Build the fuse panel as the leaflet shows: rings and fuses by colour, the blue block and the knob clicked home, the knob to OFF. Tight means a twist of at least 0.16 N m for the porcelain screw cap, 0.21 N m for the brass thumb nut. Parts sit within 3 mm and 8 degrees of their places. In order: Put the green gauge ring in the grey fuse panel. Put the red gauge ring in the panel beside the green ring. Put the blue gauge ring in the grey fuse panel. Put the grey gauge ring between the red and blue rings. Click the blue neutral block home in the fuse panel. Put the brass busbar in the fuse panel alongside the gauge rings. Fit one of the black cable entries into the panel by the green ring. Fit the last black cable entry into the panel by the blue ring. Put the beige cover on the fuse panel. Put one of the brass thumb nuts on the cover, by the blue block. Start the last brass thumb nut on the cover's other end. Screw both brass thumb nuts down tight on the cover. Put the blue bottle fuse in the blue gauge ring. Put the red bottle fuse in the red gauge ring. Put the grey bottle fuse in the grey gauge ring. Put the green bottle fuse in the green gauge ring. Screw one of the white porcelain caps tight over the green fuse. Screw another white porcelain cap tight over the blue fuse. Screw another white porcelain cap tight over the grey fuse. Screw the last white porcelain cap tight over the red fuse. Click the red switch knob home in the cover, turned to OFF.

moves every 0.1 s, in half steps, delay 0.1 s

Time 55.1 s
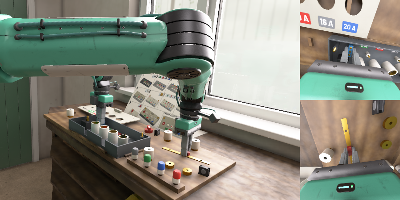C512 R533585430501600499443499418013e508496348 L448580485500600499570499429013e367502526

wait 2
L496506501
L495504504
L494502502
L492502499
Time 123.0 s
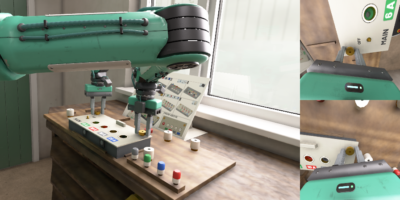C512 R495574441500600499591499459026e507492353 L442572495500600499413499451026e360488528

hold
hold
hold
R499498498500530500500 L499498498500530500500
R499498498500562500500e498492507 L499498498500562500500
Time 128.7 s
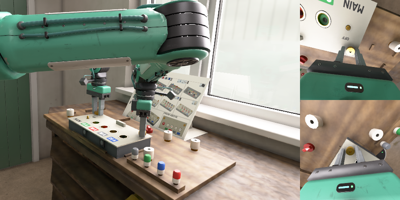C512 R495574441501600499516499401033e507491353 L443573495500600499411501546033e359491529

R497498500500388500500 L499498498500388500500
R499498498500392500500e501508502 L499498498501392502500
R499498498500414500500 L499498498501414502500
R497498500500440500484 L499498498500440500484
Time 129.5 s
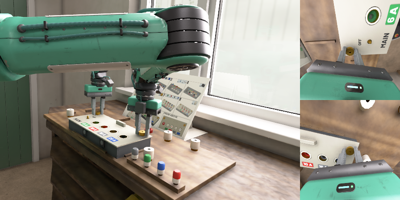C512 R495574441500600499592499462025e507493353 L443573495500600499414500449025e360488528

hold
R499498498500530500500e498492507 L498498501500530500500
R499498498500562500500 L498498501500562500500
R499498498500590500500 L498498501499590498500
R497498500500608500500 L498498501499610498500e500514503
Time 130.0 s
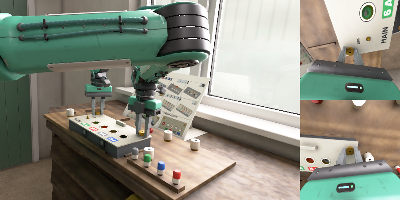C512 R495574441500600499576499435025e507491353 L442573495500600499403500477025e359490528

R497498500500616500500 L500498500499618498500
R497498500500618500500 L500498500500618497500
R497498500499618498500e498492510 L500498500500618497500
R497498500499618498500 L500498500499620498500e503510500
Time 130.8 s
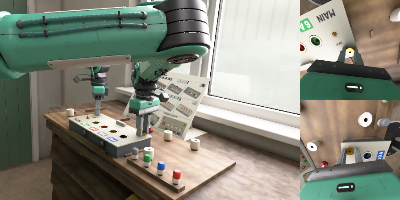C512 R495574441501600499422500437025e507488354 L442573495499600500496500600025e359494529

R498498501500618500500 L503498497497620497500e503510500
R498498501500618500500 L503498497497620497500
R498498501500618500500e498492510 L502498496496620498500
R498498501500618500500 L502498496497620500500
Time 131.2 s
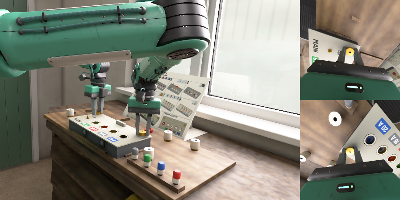C512 R495574441500600499402501521025e506487355 L442573495500600500575500566025e358496530

R498498501500618500500 L502498496499620498500
R498498501499618498500e496490511 L500498494497620500500e503508500
R498498501499618498500 L500498494497618500500
R498500501499618498500e496488511 L499498496497620500500
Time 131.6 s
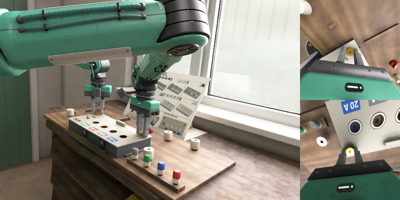C512 R495574441500600499455501589025e506485355 L442573495500600500599500483025e358497530

R498500501500618500500 L499498496497620500500
R498500501499618498500 L499498496497620500500
R499500498499618498500e496488511 L499498496499620498500e503504500
R497500500499614498500 L499498496499616498500
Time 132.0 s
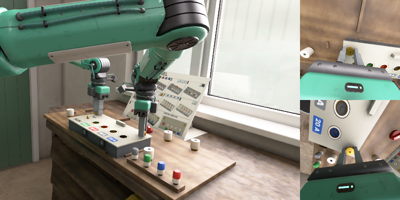C512 R495574441500600499541501591025e505482356 L443573495500600499549499413025e358499530

R497500500499598498500 L497498497499600498500
R497500500500576500500 L497498497497576500500
R497500500500542500500 L497498497498542501500
L497498497500514500500
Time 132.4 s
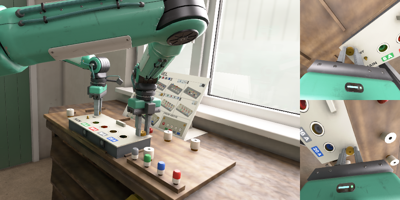C512 R495574441500600499588500547025e505480357 L443573495500600499484499401025e358499530

hold
hold
R497500500500482500510e500500506 L497498497500484500510
R497500500500462500508 L497498497500462500508
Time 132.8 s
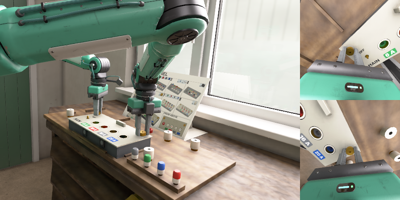C512 R495574441500600499589500546025e504480357 L443573495500600499483499401025e358499530

R498498501500430500500 L497498500500428500500
R500496500500402500500 L498498501500402500500e502492499
R499498498500388500500e503512500 L497500500500390500500
R499498498501388502500 L499498498500388500500
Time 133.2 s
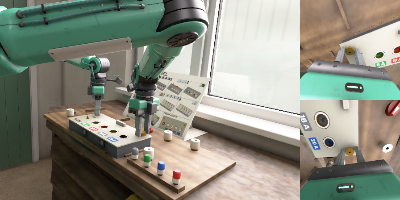C512 R495574441500600498548501588033e505482357 L443573495500600499540499409033e358498530

R499498498501388502500 L499498498500388500500
R499498498500388500500e503512500 L499498498500388500500
R497498500502388499500 L497498500500388500500
R497498500502386499500 L497498500500388500500e507492496
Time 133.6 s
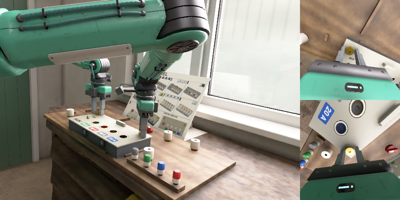C512 R495574441500600499466501594033e506485355 L443573495500600499595499470033e358498530

R499498498500386500500 L497498500501388502500
R499498498500388500500e501508504 L499498498500386500500
R499500498500388500500 L497500500500386500500
R497498500500386500500 L497498500500388500500
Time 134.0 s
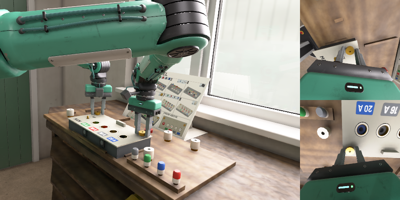C512 R495574441501600499407501536033e506487355 L443573495500600499585500552033e358496530

R497498500500388500500e501508502 L499498498500388500500
R497498500501388502500 L499498498501388502500e507492496
R499498498501388502500 L497498500501388502500
R499498498500388500500 L497498500500388500500
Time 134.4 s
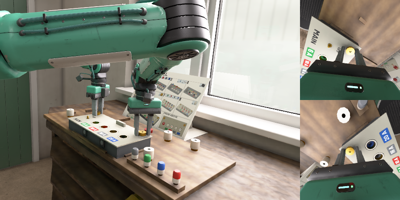C512 R495574441500600499411500454033e507488354 L443573495500600499518501598033e359494529

R499498498500388500500 L497500500500388500500e503492497
R498496501500388500500 L498498501501388502500
R499498498500386500500e500504506 L499496498503388500500
R499498498500386500500 L499498498502388499500
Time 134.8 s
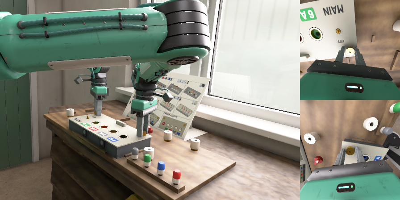C512 R495574441500600499476499403033e507490354 L443573495500600499438501578033e359492529

R497498500500388500500 L497498500500388500500
R497498500500388500500e503508503 L497498500500388500500e506488495
R499498498500388500500 L499498498500388500500
R499498498500392500500 L499498498500392500500
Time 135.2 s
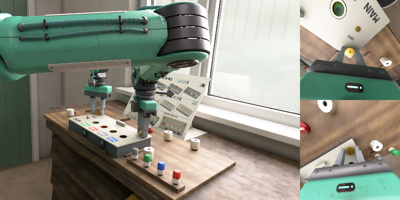C512 R495574441501600499558499418033e507492353 L443573495501600499400501505033e359490528

R499498498500414500500e500502506 L497500500500414503500
R498498501500440500484 L499498498501440502484
R497498500500468500500 L499498498500468500500
hold
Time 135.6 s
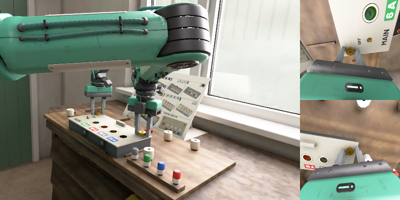C512 R495574441500600499593499462026e507492353 L443573495500600499413500450026e360489528

hold
hold
hold
R499498498500528500500 L497498500500528500500
R499498498500560500500 L497498500500558500500e504504499
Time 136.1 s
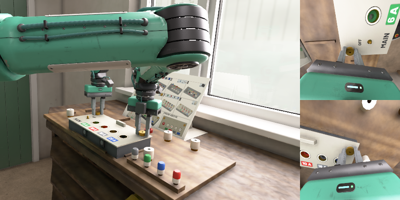C512 R495574441500600499592499462025e507492353 L443573495500600499413500451025e360489528

R499498498500586500500 L498498501500584500500
R499498498500602500500 L498498501499602498500
R497498500500610500500e498492510 L500498500499610498500
R497498500500610500500 L500498500499610498500
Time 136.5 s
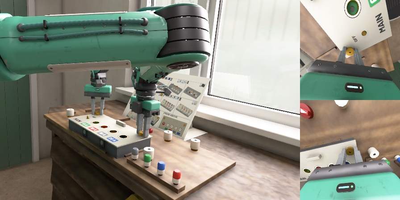C512 R495574441500600499548499412025e507491353 L442573495500600499401500516025e359491529

R497498500500610500500 L500498500499610498500
R497498500500612500500 L500498500499610498500e503508500
R497498500500612500500 L502498499499610498500
R497498500500610500500e498492510 L502498499499612498500
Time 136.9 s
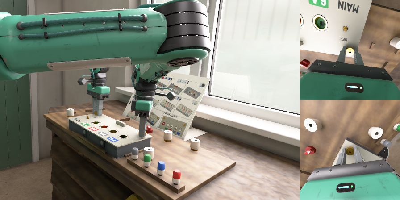C512 R495574441501600499467500406025e507490353 L442573495499600499445500584025e359493529

R496498501500610500500 L502498499499612498500
R496498501500612500500 L502498499497610497500
R497498503500612500500e498492510 L503498497497610497500
R497498503500610500500 L503498497497612497500
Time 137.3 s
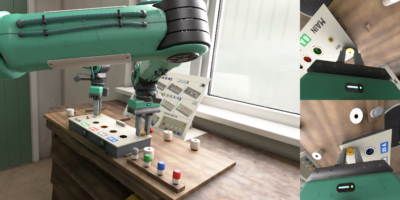C512 R495574441501600499408500461025e506488354 L442573495499600500525500597025e358495529

R497498503500610500500 L502498496497612497500e504506499
R498498501500612500500 L502498496497610500500
R498498501500612500500 L502498496497610500500
R498498501500610500500e498492510 L502498496497612500500
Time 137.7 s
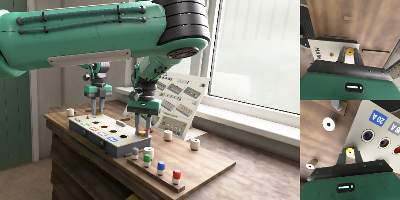C512 R495574441501600499410501543025e506487355 L442573495500600500588500547025e358496530

R498498501500610500500 L500498494499612498500
R498498501502612499500 L499498496499614498500
R498498501500614497500e496488511 L499498498499614498500
R498498501500614500500 L500498500499614498500
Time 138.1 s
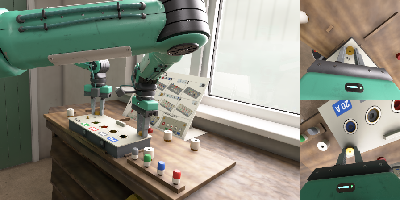C512 R495574441501600499470501595027e506484356 L442573495500600499594499466028e358498530

R498498501500614500500 L500498500500612500500e506502498
R497498500500610500500e496488511 L500498497500610500500
R497498500500594500500 L500498497500596500500
R500498500500574500500 L500498497500574500500
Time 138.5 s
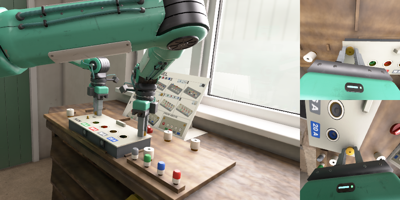C512 R495574441500600499548501587027e505482357 L442573495500600499540499408027e358498530

R500498500500542500500 L497498497500542500500
R499498498500516500500
hold
hold
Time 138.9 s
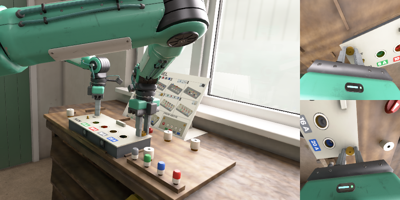C512 R495574441500600499570501572027e505481357 L442573495500600499516499401025e358499530

R499498498500500500510 L499498498499502498510
R499498498500500500508 L499498498499502498509
L499498498500500500500
R497498500
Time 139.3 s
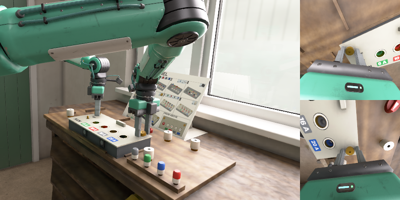C512 R495574441500600499570501572035e505481357 L443573495500600499515499401034e358499530

hold
hold
hold
R499482498 L497484500
R499470496500496500500 L496472501500498500500
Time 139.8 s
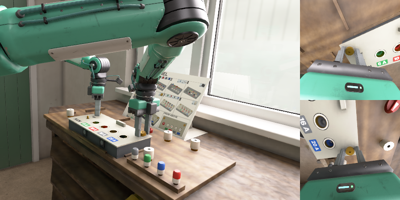C512 R495573441500600499570501572035e505481356 L443572495500600499515499401034e358498530

R501470486500488500500 L488470505500488500500
R506480474502476499500 L477480510500478500500
R514488451502458499500 L462490520500462500500
R518496432500442500497e501504436 L447496527500446500511
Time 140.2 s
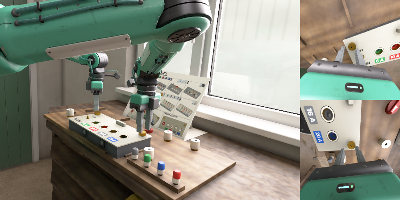C512 R497569435500600499555500584035e505480348 L438568497500600499532499405034e352496532

R524498411499424498500 L433498536500430500500
R530496397499410498500 L420498542500418500500e422492517
R533496388500402500500e491550379 L413500546498412501500
R533496388500400500500 L413500546498410501500
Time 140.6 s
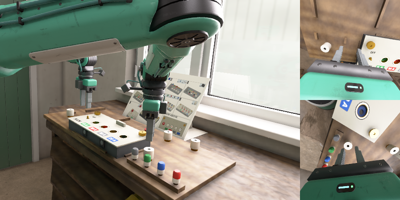C512 R503568414500600499493501600032e504486325 L422568506501600499579499439045e334494536

R530498397499410498500 L423500542501416502500
R526498414499422498500 L433502536501428502500
R518498435497440500500 L450510527498446501500
R512500456499458498500 L463518518498464501500
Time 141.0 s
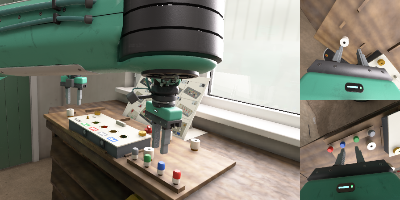C512 R509568394500600499439501580032e498493304 L408569514501600499599499489045e318496537

R508506475500476500500 L478522511501480502500
R502510487500490500500 L490518503501490502500
L496510501500496500500
L498502501
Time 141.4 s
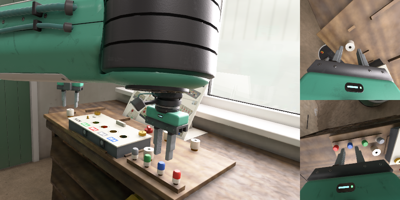C512 R510570391501600499431501572032e496495301 L405573516500600499600500499045e316498537

R497498500
hold
hold
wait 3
R497512497
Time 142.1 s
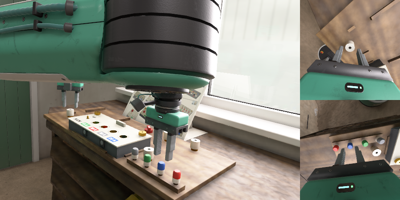C512 R510570391501600499431501572032e496495301 L405573516500600499600500499045e316498537

R496526498
R496532498
R496532498
R497524497e504514507
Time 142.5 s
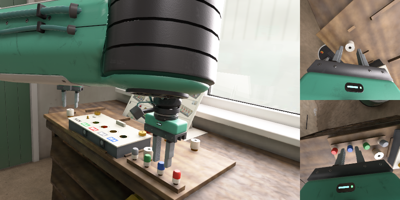C512 R509577391501600499431501572032e497497302 L405573516500600499600500499045e316498537

R499510498500500500500e504512505 Le504496499
R499502498
hold
hold
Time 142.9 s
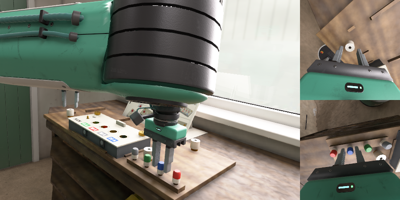C512 R509578390501600499431501572032e497498302 L405573516500600499600500499045e316497537

R497498500500500500468
hold
hold
hold
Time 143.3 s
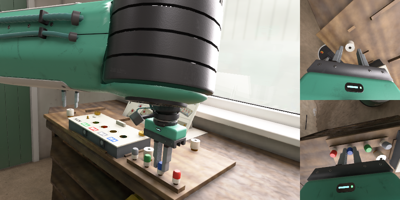C512 R509578390500600499431501572019e497498302 L405573516500600499600500499045e316497537

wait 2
R497482500
R496462501500498500500
R491438508500490500500
R486424517500480500500
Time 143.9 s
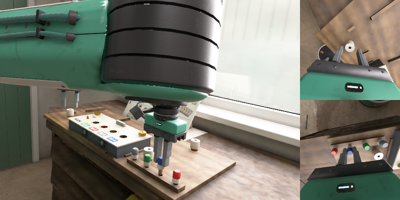C512 R509571391500600499429501570019e496497301 L405573516500600499600500499045e316497537

R473444536500464500500
R460474555500446500500e523470557
R446492575498424501500
R434496591498408501500
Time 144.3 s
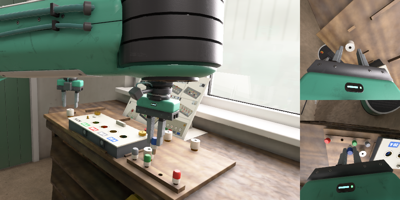C512 R501563403500600499407501536019e501491312 L405573516500600499600500499045e316497537

R427500599500400500500
R426500601501396502500e523478622
R429500593501404502500e515480616
R439498582503416500500e508490601
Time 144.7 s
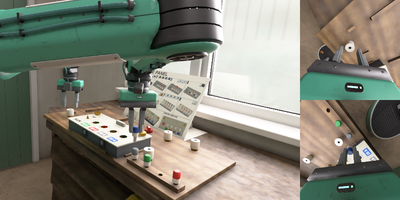C512 R486564424500600498407500463019e506486337 L405573516500600499600500499045e316497537

R453500562503436500500e504498575
R467504541501456502500e502502554
R483508523501474502500
R492514509500488500500
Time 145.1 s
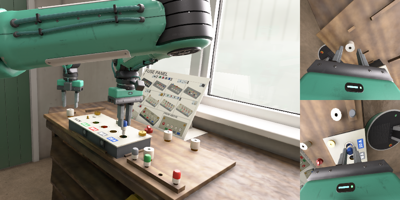C512 R478565435500600499427499432019e506486350 L405573516500600499600500499045e316497537

R497510503
hold
hold
hold
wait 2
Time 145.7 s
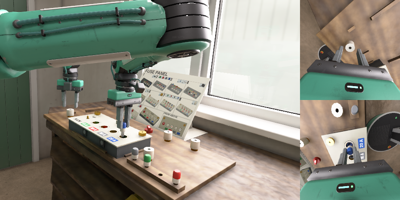C512 R478566436500600499428499431019e506487351 L405573516500600499600500499045e316497537

R500498497
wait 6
R500504497
R502508499
R503512500
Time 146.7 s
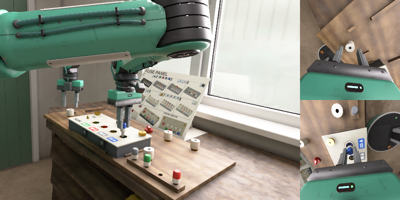C512 R478567435500600499428499431019e506488351 L405573516500600499600500499045e316497537

R500512500
R499512498
R499512498
R499512498
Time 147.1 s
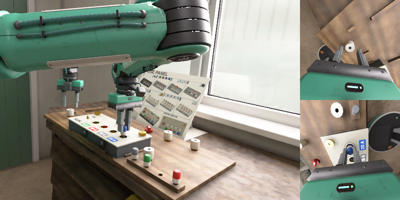C512 R479570435500600499428499431019e507489351 L405573516500600499600500499045e316497537

R499512498
R499510498
R499506498
hold
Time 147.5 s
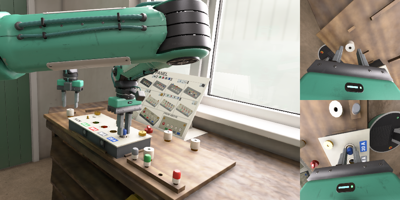C512 R479573435500600499428499431019e507490352 L405573516500600499600500499045e316497537

hold
R499500498500500500511
hold
hold
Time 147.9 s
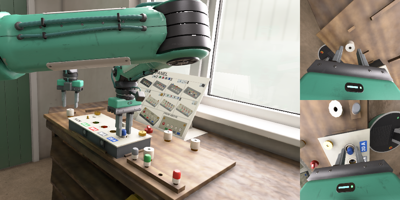C512 R479573435500600499428499431030e507490352 L405573516500600499600500499045e316497537

hold
hold
hold
hold
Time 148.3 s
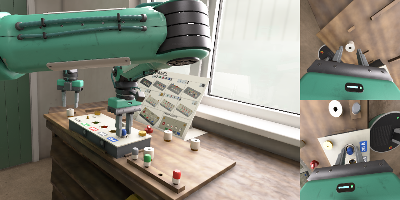C512 R479573435500600499428499431030e507490352 L405573516500600499600500499045e316497537

R500482497
R502466496500498500500
R505462490500492500500
R513470481500484500500
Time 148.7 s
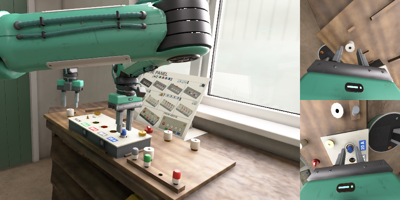C512 R479568435500600499430499429030e507488350 L405573516500600499600500499045e316497537

R527484461500470500500e499496453
R540494442500454500503e500504429
R557496422500438500500e496514406
R569496406500424500500e487516390
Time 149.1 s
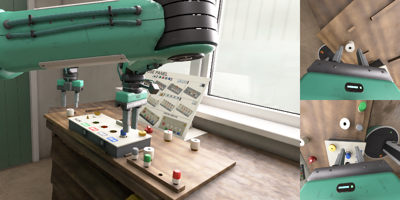C512 R488565423500600499457499410033e506489335 L405573516500600499600500499045e316497537

R577498394500414500500e478520379
R581498391500410500500
R579496392499412498500
R576496395499414498500
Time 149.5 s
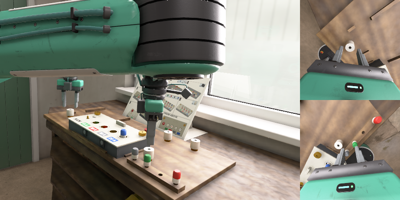C512 R505565400500600499521499402033e500495308 L405572516500600499600500499045e316497537

R566496409499424498500
R557498425499436498500
R541506446499454498500
R525514465499470498500
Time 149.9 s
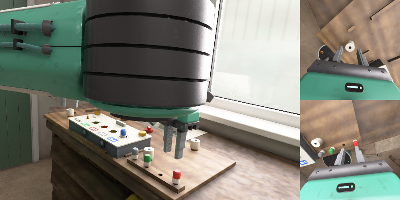C512 R517566383500600500564500423033e493500294 L405572516500600499600500499045e316497537

R511518482499484498500
R505520493e501498502
R500512497e504494507
hold
